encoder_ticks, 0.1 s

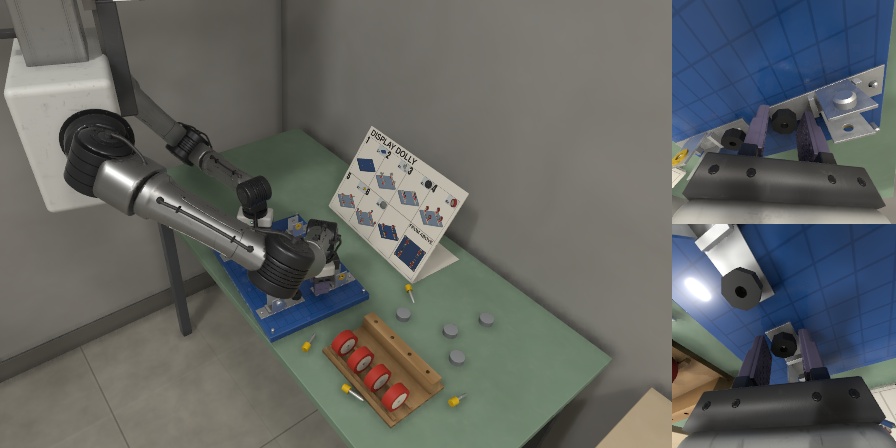R joints 64 40 -102 91 68 -62 -115, 486 -225 48, 0 0 -100, 11 99 0, 36. L joints 32 14 -70 98 35 -96 136, 374 -1 49, 0 0 -100, -91 41 0, 36. Torso joints 482. Base. Camera 114 -1117 1052, 32 70 -63, 93 -37 6
2780,2505,884,3084,2818,1338,735,36,2416,2212,1253,3167,2451,954,3597,36,482,0,0,2048

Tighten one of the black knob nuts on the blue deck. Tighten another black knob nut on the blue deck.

2795,2501,862,3081,2828,1350,551,36,2382,2202,1293,3171,2412,935,3754,36,482,0,0,2048
